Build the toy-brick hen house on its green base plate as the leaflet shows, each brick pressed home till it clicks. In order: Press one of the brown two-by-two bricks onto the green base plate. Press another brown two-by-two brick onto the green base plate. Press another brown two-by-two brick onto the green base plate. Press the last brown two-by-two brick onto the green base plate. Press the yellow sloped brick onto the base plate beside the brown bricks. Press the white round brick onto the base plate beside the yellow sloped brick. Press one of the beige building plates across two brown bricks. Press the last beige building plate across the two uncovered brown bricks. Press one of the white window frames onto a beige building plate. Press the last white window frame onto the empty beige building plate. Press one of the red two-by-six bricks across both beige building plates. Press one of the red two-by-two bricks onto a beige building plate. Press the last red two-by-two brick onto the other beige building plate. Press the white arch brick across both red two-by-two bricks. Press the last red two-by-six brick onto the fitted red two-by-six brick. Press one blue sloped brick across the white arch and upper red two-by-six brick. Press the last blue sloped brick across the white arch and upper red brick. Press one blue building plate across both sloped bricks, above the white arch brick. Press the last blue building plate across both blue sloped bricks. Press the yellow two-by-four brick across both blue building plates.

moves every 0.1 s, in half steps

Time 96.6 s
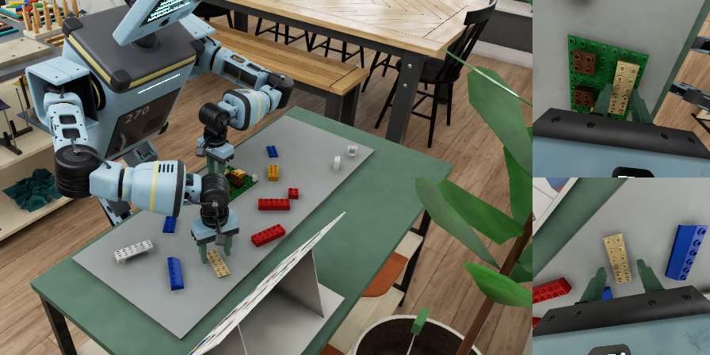C537 R475727461500600500412500453054e399660459 L467727547500600499421500561032e515679608

L500516500e500500502
L500506500
L500504500
R500500500
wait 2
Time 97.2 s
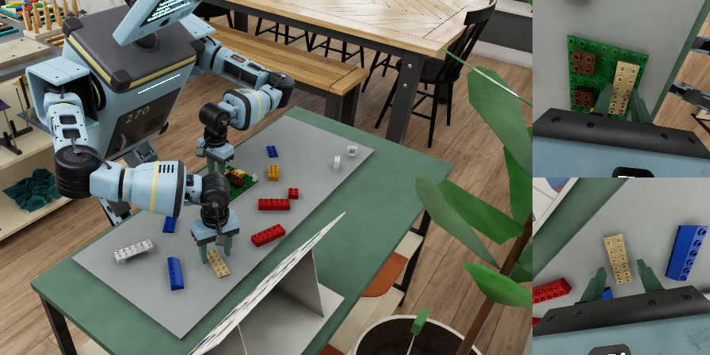C537 R475727460500600500412500453054e399660459 L467727547500600499421500561031e515678608

R502504498 L500504500502500500513
R504510498
R504516496500502500500 L500502500500500500500
R504518496500502500486 L500498500
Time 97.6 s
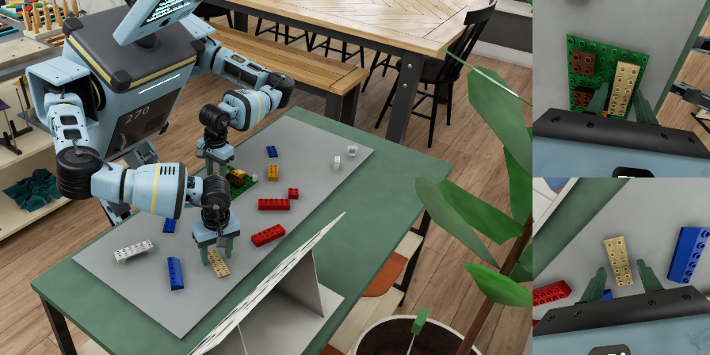C537 R475729460500600500412500453054e400661460 L467728547500600500421500561044e515679608

R504516498 L500488500
R502514500 L502474500
R500508500 L506460502
R500504500500500500460 L517454507500498500511
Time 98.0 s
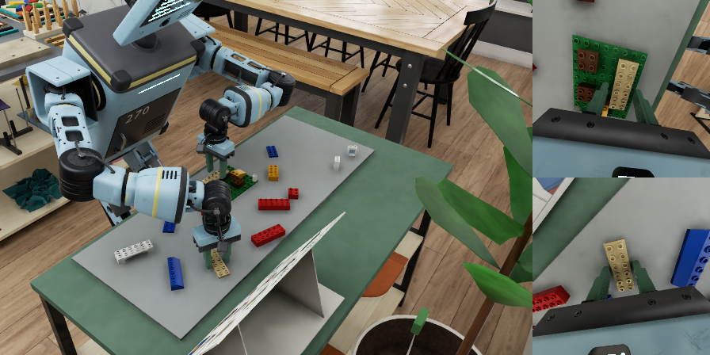C537 R476731460500600500411500454040e400663460 L468722548500600499421500561044e515676608

L541462517500492500500
L570474529500488500500
L591486537502486500500
L601492540502484500500
